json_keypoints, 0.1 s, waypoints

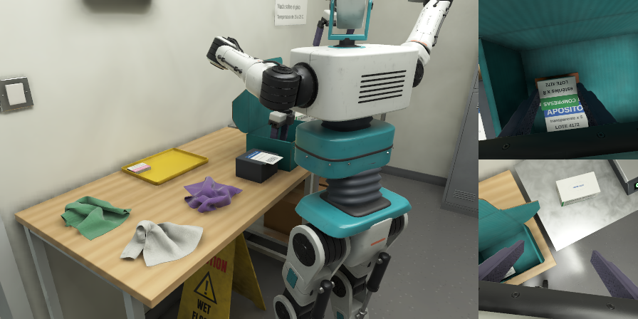R 448 -301 400, 34 -6 -94, -17 -99 0, 128. L 396 -14 44, 13 6 -99, 42 -91 0, 69. Base. Camera -642 752 536, 80 -46 -38, -50 -87 -1
{"right": {"points": [406.8, -293.9, 512.4, 460.0, -227.9, 399.7, 435.5, -373.9, 400.0]}, "left": {"points": [381.0, -21.7, 163.3, 415.2, -54.4, 44.4, 377.5, 25.8, 44.6]}, "base": [0.0, 0.0, 0.000]}

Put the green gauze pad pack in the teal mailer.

{"right": {"points": [407.8, -293.4, 512.3, 460.4, -227.1, 399.6, 436.2, -373.1, 399.5]}, "left": {"points": [381.4, -20.8, 155.7, 415.1, -52.6, 36.9, 378.4, 25.7, 36.9]}, "base": [-0.1, 0.0, 0.000]}
